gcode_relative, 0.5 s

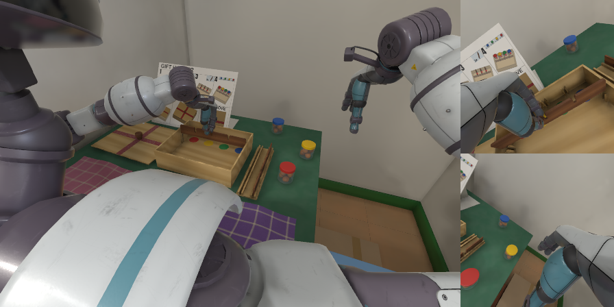R 690 -440 1080, -1 0 -100, 100 0 -1, 119, tips 21 -14 152, 30 130 154, 6 130 155. L 758 42 903, -2 -1 -100, -100 8 2, 0, tips 21 -49 153, 30 -68 154, 6 -69 154. Base. Camera 28 -269 1376, 77 23 -60, 29 -96 1

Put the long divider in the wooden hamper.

T2 G91 G1 X0.0 Y0.0 Z-4.2 A-0.4 B0.1 C0.0 S0.0
